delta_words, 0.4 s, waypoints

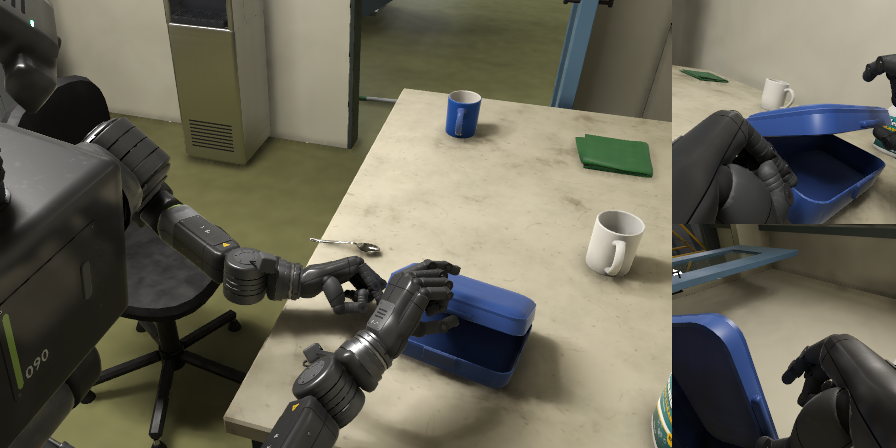R 164 584 655, 89 23 39, 1 -87 49, 37, tips 15 11 124, 15 82 125, 6 44 74, -10 40 66, -21 39 59. L 78 674 721, 74 45 -49, -66 39 -64, 0, tips 21 -44 80, 17 -49 125, 6 -43 74, -10 -40 66, -22 -39 59. Camera 1471, 0 58 82, 100 -1 0

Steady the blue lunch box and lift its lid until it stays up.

R right 10 up 36 away 23 tipaway 6 ccw 4 tipleft 6 close 1t501500500i500500500m500500500r500500501l500500500 L down 8 away 1 tipleft 1t500500500i500503499m500500500r500500500l500500501
